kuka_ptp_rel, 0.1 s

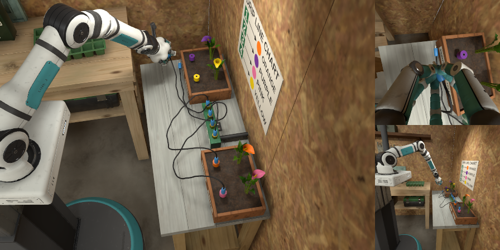R joints -57 60 82 41 2 68, 465 644 163, 30 51 -80, 66 -72 -22, 13, tips 0 -11 145, 9 -3 144, 13 9 147, -14 9 147, -10 -3 144. Torso joints 871. Base. Camera 573 -483 1342, -1 54 -84, 100 0 -2

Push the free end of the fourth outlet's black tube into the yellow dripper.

PTP_REL {A1 0.03, A2 -0.47, A3 0.23, A4 -3.08, A5 0.43, A6 1.90}
GRIP(0.0)
